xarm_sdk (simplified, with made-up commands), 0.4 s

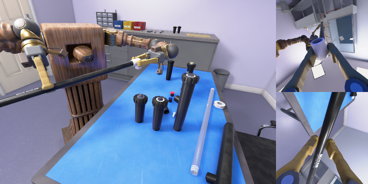R 527 -187 205, 70 7 -71, 71 -4 70, 20. L 517 157 236, 4 -99 -11, 100 4 -1, 26. Camera 999 -163 418, -71 49 -50, 54 84 4
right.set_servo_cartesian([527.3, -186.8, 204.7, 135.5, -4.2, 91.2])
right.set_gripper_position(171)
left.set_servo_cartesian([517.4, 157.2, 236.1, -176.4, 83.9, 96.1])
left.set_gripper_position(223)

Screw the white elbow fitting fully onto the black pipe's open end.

right.set_servo_cartesian([527.2, -187.2, 205.0, 135.5, -4.2, 91.3])
right.set_gripper_position(4)
left.set_servo_cartesian([516.9, 157.5, 235.9, -262.5, 34.5, 6.8])
left.set_gripper_position(0)
